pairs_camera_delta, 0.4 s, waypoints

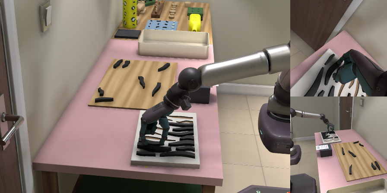R 28 145 1403, 0 91 42, -100 3 -5, 22, tips 15 21 124, 15 72 125, 6 43 74, -10 41 65, -22 39 59. Base. Camera 774, 2 -91 -42

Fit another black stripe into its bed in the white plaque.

position x=+0 y=+5 z=+1 rotation rx=+0.4 ry=+19.7 rz=+10.5 grip=+1 thumb thumb_x=+0 thumb_y=+0 thumb_z=+0 index index_x=+0 index_y=+0 index_z=+0 middle middle_x=+0 middle_y=-1 middle_z=+0 ring ring_x=+0 ring_y=+0 ring_z=+0 little little_x=+1 little_y=+0 little_z=-1 | base forward=+0 left=+0 turn_left=+0.0
